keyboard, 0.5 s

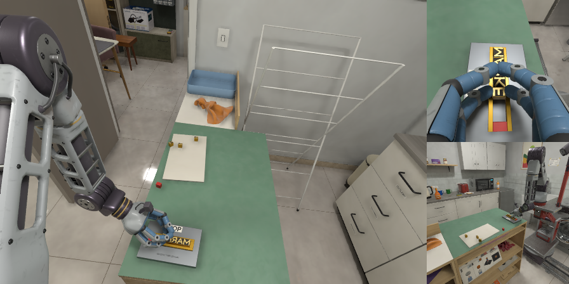R -85 667 273, 77 62 -16, -13 -10 -99, 0, tips 18 -5 145, 18 6 145, -18 16 146, -18 -14 146. Base. Camera 730, 7 68 73, 100 -10 0

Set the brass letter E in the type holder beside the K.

> f5 s3 i5 l1
